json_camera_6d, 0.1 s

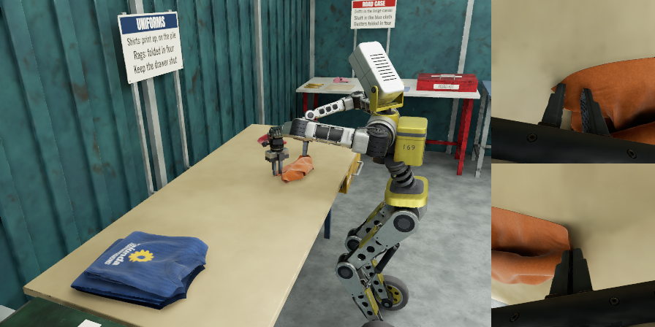R 320 -52 2138, -12 99 -2, 38 7 92, 3. L 159 45 1976, 5 93 37, 88 -22 43, 22. Base. Camera 1620, -5 -93 -37
{"right": {"position": [0.320, -0.052, 2.138], "rotation": [-0.915, -0.104, 0.390, 0.385, 0.065, 0.921], "gripper": 0.003}, "left": {"position": [0.159, 0.045, 1.976], "rotation": [-0.475, -0.308, 0.824, 0.878, -0.218, 0.425], "gripper": 0.022}, "base": [0.000, 0.000, 0.000]}

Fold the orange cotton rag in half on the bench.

{"right": {"position": [0.319, -0.052, 2.139], "rotation": [-0.915, -0.103, 0.390, 0.385, 0.065, 0.921], "gripper": 0.005}, "left": {"position": [0.162, 0.048, 1.978], "rotation": [-0.475, -0.307, 0.825, 0.878, -0.220, 0.424], "gripper": 0.019}, "base": [0.000, 0.000, 0.000]}
